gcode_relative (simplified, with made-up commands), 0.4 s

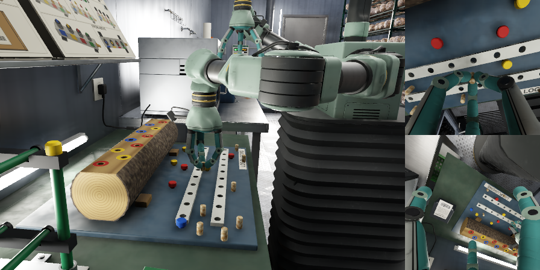R 361 -123 338, 0 0 -100, 0 100 0, 142, tips 0 -82 147, 71 41 147, -71 41 147. L 454 249 66, 0 0 -100, 27 -96 0, 7, tips 0 11 146, 10 -6 146, -11 -6 146. Base. Camera 392 957 331, 9 -96 -26, -100 -10 2

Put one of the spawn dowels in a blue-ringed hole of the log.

T1 G91 G1 X0.3 Y-0.2 Z-0.1
T2 G91 G1 X66.7 Y-33.7 Z46.4 A-0.3 B-0.2 C3.1 S0.0
